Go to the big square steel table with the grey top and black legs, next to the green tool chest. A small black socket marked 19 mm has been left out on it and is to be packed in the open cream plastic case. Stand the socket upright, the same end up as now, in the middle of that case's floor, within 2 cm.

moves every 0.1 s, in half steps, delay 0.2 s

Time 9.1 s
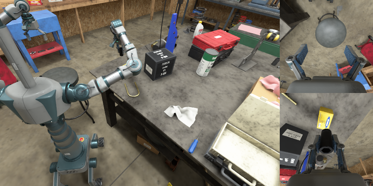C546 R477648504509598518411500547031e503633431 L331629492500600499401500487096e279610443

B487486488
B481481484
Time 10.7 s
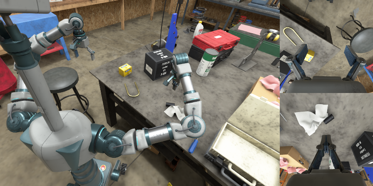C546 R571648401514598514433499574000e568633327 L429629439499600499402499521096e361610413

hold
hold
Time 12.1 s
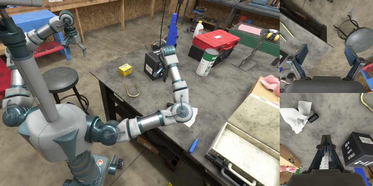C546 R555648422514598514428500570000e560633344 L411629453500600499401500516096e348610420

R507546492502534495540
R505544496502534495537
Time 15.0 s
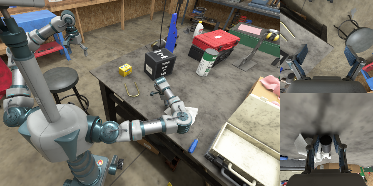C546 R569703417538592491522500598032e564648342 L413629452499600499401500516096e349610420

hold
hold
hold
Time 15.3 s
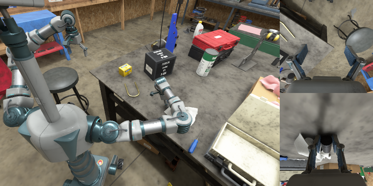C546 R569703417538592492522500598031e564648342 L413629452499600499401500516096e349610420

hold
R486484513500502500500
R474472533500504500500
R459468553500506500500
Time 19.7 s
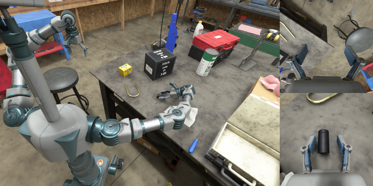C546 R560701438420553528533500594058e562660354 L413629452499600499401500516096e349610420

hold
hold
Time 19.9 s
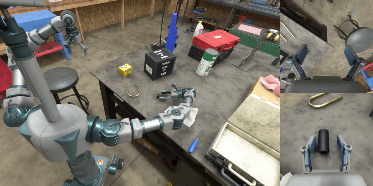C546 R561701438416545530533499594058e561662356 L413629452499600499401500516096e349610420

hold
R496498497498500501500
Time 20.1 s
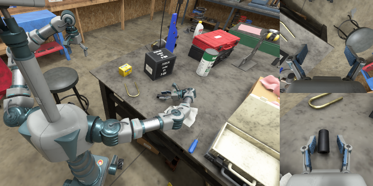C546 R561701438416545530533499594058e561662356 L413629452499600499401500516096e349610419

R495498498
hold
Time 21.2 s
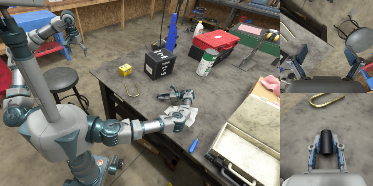C546 R558703436416545530534500594030e562662352 L413629452499600499401500516096e349610420

hold
R501476488499498494500
R506452475498498486500
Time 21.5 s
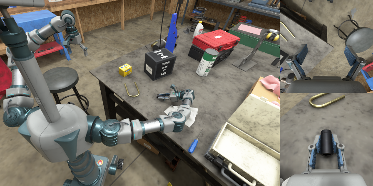C546 R558703436416545530534500594030e562662352 L413629452499600499401500516096e349610420

R509428464495498476500
R514420455493496468500
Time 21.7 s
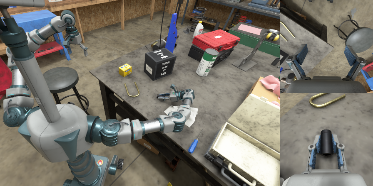C546 R559701435418548529533500594030e563660348 L413629452499600499401500516096e349610420

R520422448492494464500
R525432441492494464500
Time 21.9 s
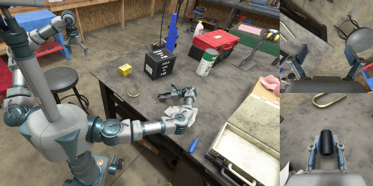C546 R560695432421554528533499594030e564658345 L413629452499600499401499516096e349610420

R530442434492496464500
R534450428492496464500
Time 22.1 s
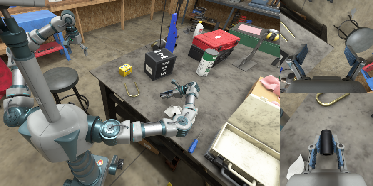C546 R563686425431568524530497595030e565654338 L413629452499600499401500516096e349610420

R539460424489494463500
R540468423489494463500
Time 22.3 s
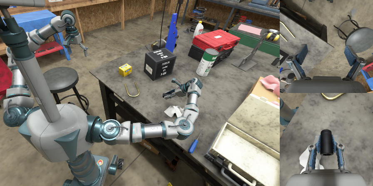C546 R566682420438575522529496595030e565653335 L413629452499600499401500516096e349610420

R542470422489494463500
R539472424490494465500
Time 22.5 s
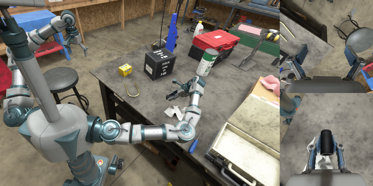C546 R571677409452586518526495596030e565653328 L413629452499600499401500516096e349610420

R527478445492496475500
R514486469495498485500
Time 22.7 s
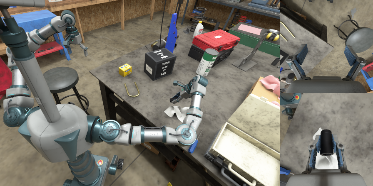C546 R576675401464592514524495597030e565654324 L413629452499600499401500516096e349610420

R508490480497498490500
R507490483498498492500
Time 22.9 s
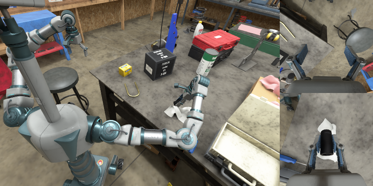C546 R579673397470595512523494597030e565654322 L413629452499600499401500516096e349610420

R507490481498498492500
R506490480498498492500
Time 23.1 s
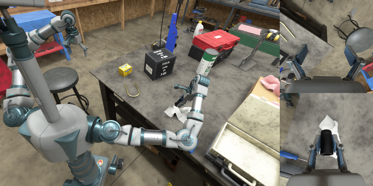C546 R580673394475596511522495597030e565654321 L413629452499600499401500516096e349610420

R506490480498498492500
R508490480497500493500
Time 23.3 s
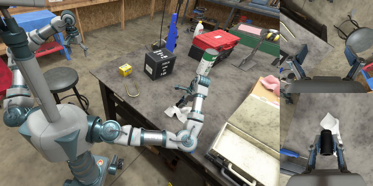C546 R581672393477597510521495598030e564654320 L413629452499600499401500516096e349610420

R508488480496500491500e498496496
R512486474497498488500e497486484 Le507498501
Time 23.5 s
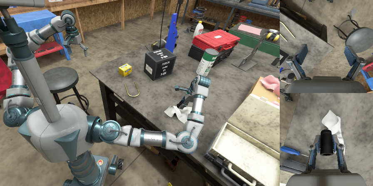C546 R582672391480598510521495598030e564654319 L413629452499600499401500516096e349610420

R515484466497498484500e493484477
R518482460496498482500e492484475
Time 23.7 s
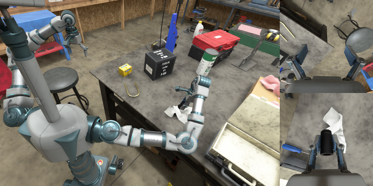C546 R583671389482598508521495598030e564654318 L413629452499600499401500516096e349610420

R518480463496496482500e493486477
R521480456494496478500e492490470
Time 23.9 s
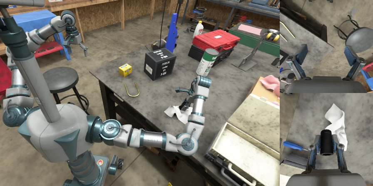C546 R585671386487599507520496598030e564653316 L413629452499600499401500516096e349610420

R532476438493496472500e486480451
R539472424492496466500e475456434
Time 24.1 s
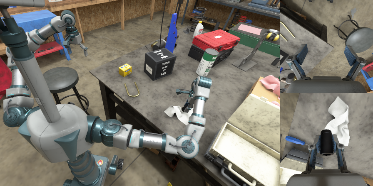C546 R588669381496600505518496598030e563650311 L413629452499600499401500516096e349610419

R541470418491496462500e467444427
R541468420491496462500e455428426
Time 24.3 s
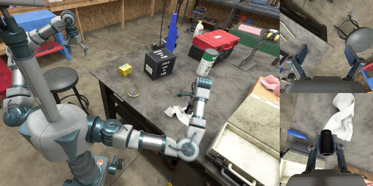C546 R591667376504600503517496599030e562649307 L413629452499600499401500516096e349610419

R542468422491494462500e445420427
R541468420492494466500e447442437
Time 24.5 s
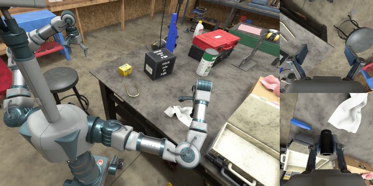C546 R596665368518598500515497599030e558643299 L413629452499600499401500516096e349610419

R541466416495496471500
R545466409496498482500
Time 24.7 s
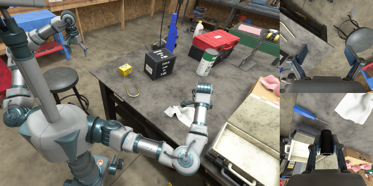C546 R601663359531595497513499599030e552634291 L413629452499600499401500516096e349610420

R548466406498500492500
R550468405
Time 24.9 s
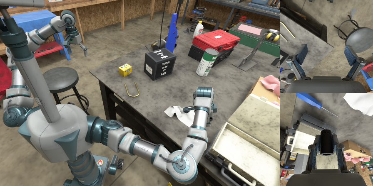C546 R606659351542591496511499599030e547630284 L412629452499600499401500516096e349610420

R548468406
R542468413e491504486
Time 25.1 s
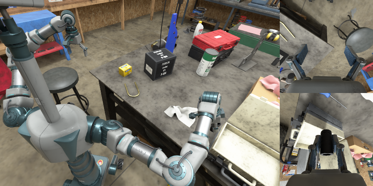C546 R612656341545589496510500599030e543629279 L413629452499600499401500516096e349610420

R533472426e497506493
R523480447
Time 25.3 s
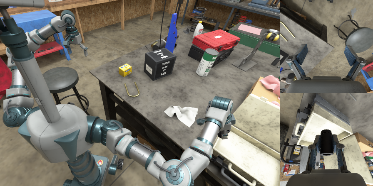C546 R619653328545589496510499599030e540629276 L413629452499600499401500516096e349610420

R509488473497500499500
hold
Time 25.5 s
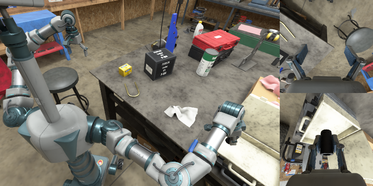C546 R622650321545589496510499599030e540630275 L413629452499600499401500516096e349610420

hold
hold
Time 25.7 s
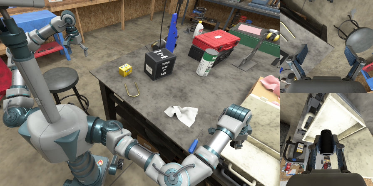C546 R624650319545589496510500599030e540630275 L413629452499600499401500516096e349610420

hold
R497494499
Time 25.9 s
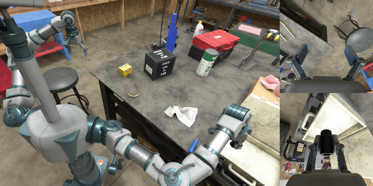C546 R623650319545589495510500599030e539629275 L413629452499600499401500516096e349610420

R498494501
hold
hold
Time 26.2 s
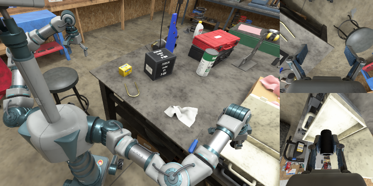C546 R623650319545589495510500599030e540629275 L413629452499600499401500516096e349610420

hold
R521502497
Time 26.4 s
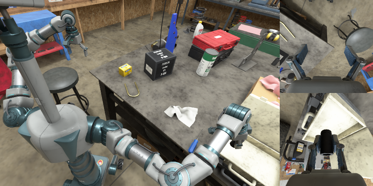C546 R624650320545589495510500599030e540629275 L413629452499600499401500516096e349610420

R545512496
R566520495
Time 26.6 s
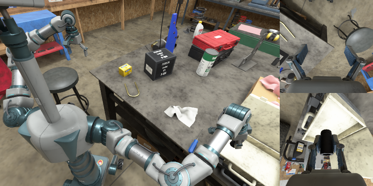C546 R625650319545589495510500599030e541629276 L413629452499600499401500516096e349610420

R578524496
R586524494
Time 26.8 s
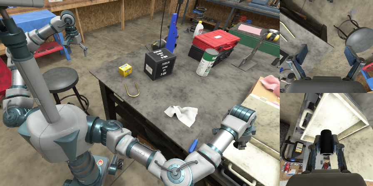C546 R632653319544590496510500599030e544630280 L413629452500600499401500516096e349610420

R586526494500502496500
R575534495
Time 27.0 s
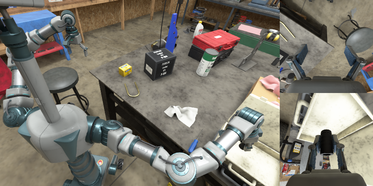C546 R642656319544590496510500599030e549632287 L413629452499600499401500516096e349610420

R562542495
R544548494e532536544
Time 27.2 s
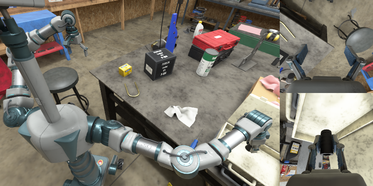C546 R649659319544590496511499599030e552633291 L413629452499600499401500516096e349610420

R525552497499500498500
R510550497
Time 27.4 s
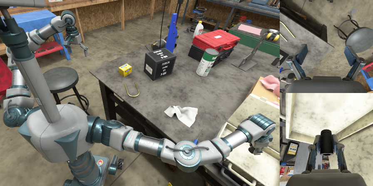C546 R656666318545589496511499599030e557637298 L413629452499600499401500516096e349610420

R501544497
R496534497
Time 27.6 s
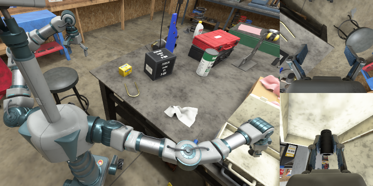C546 R658673318545589495511499599030e557640299 L413629452499600499401500516096e349610420

R495526498
R493520499
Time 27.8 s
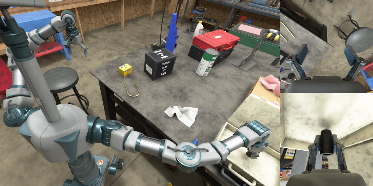C546 R659676318545589495511500599030e557641298 L413629452499600499401500516096e349610420

R495514498
hold
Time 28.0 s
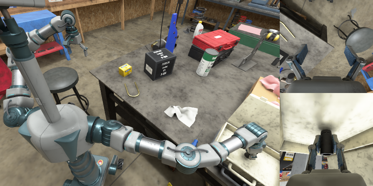C546 R658680318545589495511500599030e557641297 L413629452499600499401500516096e349610420

R496500500
hold
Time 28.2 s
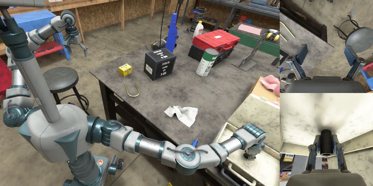C546 R658681318546589496511499599030e557642296 L412629452500600499401500516096e349610420

hold
R497502499498500501539
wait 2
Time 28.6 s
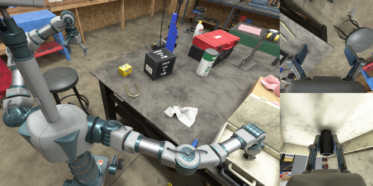C546 R658681318546589495511499599030e557642296 L413629452499600499401500516096e349610420

hold
hold
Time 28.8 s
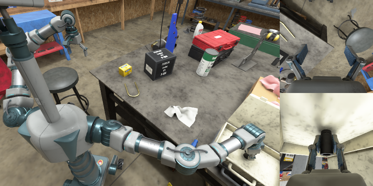C546 R658681318546589495512500599030e557642296 L412629452500600499401500516096e349610420

hold
hold
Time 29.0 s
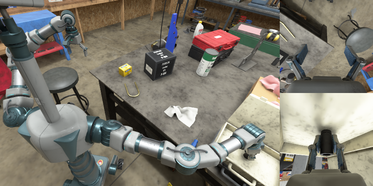C546 R658681318546589495512500599031e557642296 L413629452499600499401500516096e349610420

hold
hold
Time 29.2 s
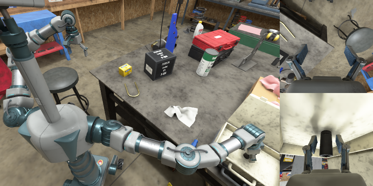C546 R658682318545589495511500599068e557642297 L413629452499600499401500516096e349610420

hold
R491484500
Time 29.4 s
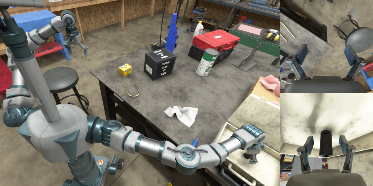C546 R658682318545589495511500599070e557642297 L413629452499600499401500516096e349610420

R483466502
R472446502
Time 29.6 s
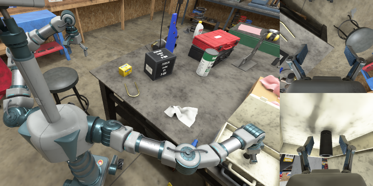C546 R658681318545589495511500599070e557642296 L413629452499600499401500516096e349610420

R465432501
R459420502
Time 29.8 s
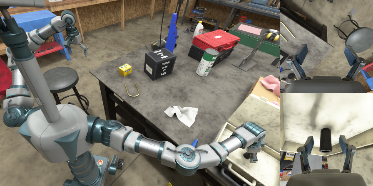C546 R656676319545589495511500599070e555639294 L413629452499600499401499516096e349610420

R457412503e486478489
R457410503
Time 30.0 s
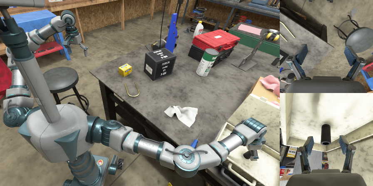C546 R653670319546589494511500599070e554638293 L413629452499600499401499516096e349610420

R460412504
R464420504
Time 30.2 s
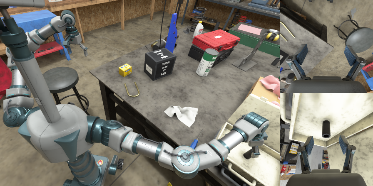C546 R648660320546589495511500599070e553634291 L413629452499600499401500516096e349610420

R470432503
R479454499
